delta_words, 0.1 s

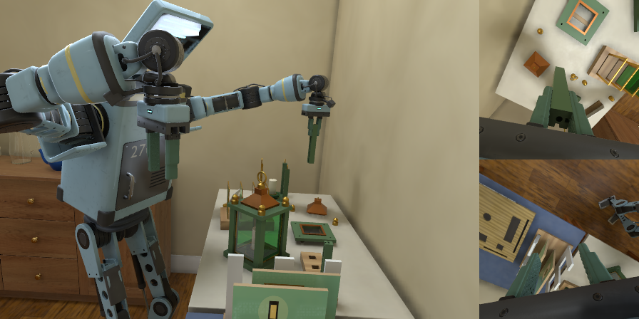R -135 177 630, 0 100 -1, -65 0 76, 56. L 328 226 1479, 0 100 0, -96 0 -29, 22. Base. Camera 622, 1 24 97, 100 -5 0

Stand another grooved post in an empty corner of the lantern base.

R away 1 tipaway 0 L away 1 close 21 B500500568
